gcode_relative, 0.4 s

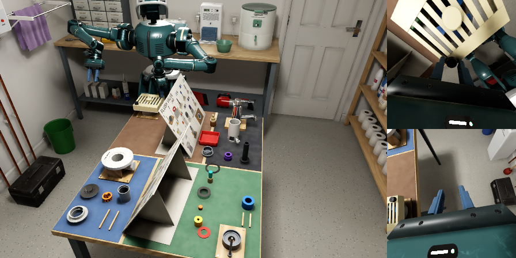R 488 -241 205, 65 4 -76, 7 -100 0, 35. L 396 152 109, -3 -1 -100, -83 -56 3, 32. Base. Camera 1856 712 957, -79 -19 -58, -23 97 0

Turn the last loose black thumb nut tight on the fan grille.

T2 G91 G1 X0.0 Y0.0 Z0.0 A1.5 B-0.2 C50.9 S31.6
